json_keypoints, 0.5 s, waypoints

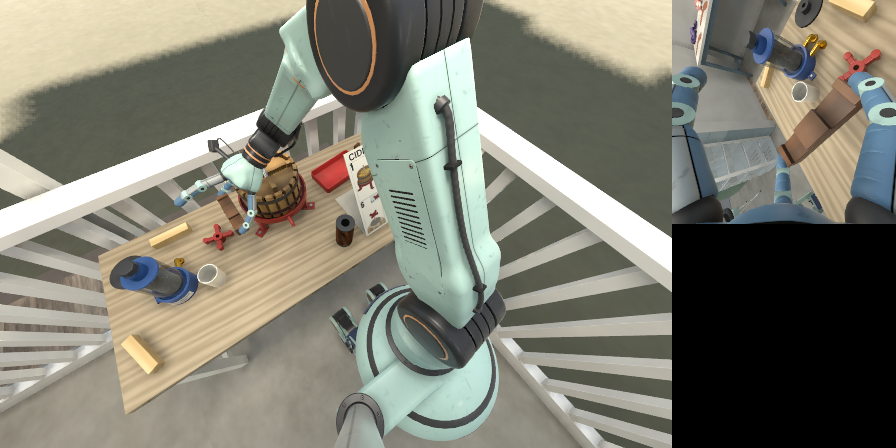R 424 260 248, -7 82 -56, 4 -56 -83, 142, tips 0 -88 143, 67 39 146, -66 36 146. Base. Camera 28 176 714, 39 -25 -89, -54 -84 0
{"arm": {"points": [432.3, 161.3, 315.6, 421.3, 305.7, 315.0, 427.5, 214.7, 181.1], "thumb": [0.0, -88.0, 143.0], "index": [67.1, 39.2, 146.2], "middle": [-66.3, 36.4, 146.5]}, "base": [0.0, 0.0, 0.000]}

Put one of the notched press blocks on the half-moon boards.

{"arm": {"points": [506.6, 89.0, 346.8, 505.1, 230.1, 339.1, 505.2, 144.5, 216.8], "thumb": [0.0, -88.1, 142.9], "index": [51.3, 36.5, 149.7], "middle": [-50.9, 33.7, 149.6]}, "base": [0.2, -0.5, -0.001]}
